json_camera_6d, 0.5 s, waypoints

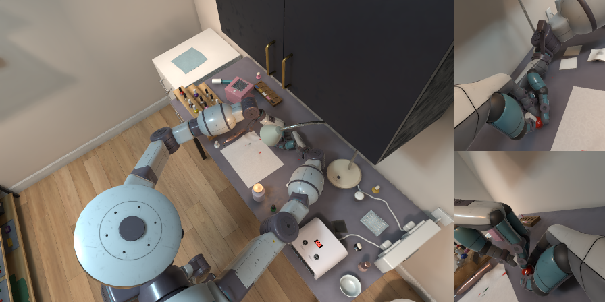R 274 -51 1539, -78 7 62, 29 -84 46, 11, tips 22 36 154, 23 80 155, 9 56 80. L 255 -75 1510, 15 50 85, -98 1 17, 0, tips 21 -48 152, 34 -74 154, 8 -63 152. Base. Camera 1339, -16 -50 -85
{"right": {"position": [0.274, -0.051, 1.539], "rotation": [-0.560, -0.534, -0.634, 0.286, -0.842, 0.457], "gripper": 0.011, "thumb": [0.022, 0.036, 0.154], "index": [0.023, 0.080, 0.155], "middle": [0.009, 0.056, 0.080]}, "left": {"position": [0.255, -0.075, 1.510], "rotation": [-0.077, 0.866, -0.495, -0.985, 0.011, 0.173], "gripper": 0.000, "thumb": [0.021, -0.048, 0.152], "index": [0.034, -0.074, 0.154], "middle": [0.008, -0.063, 0.152]}, "base": [0.000, 0.000, 0.000]}

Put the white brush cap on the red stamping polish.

{"right": {"position": [0.274, -0.051, 1.540], "rotation": [-0.560, -0.534, -0.634, 0.285, -0.842, 0.458], "gripper": 0.000, "thumb": [0.022, 0.043, 0.152], "index": [0.024, 0.072, 0.153], "middle": [0.009, 0.056, 0.080]}, "left": {"position": [0.259, -0.077, 1.513], "rotation": [-0.730, 0.639, -0.244, -0.665, -0.583, 0.467], "gripper": 0.000, "thumb": [0.023, -0.061, 0.148], "index": [0.032, -0.064, 0.151], "middle": [0.008, -0.062, 0.152]}, "base": [0.000, 0.000, 0.000]}
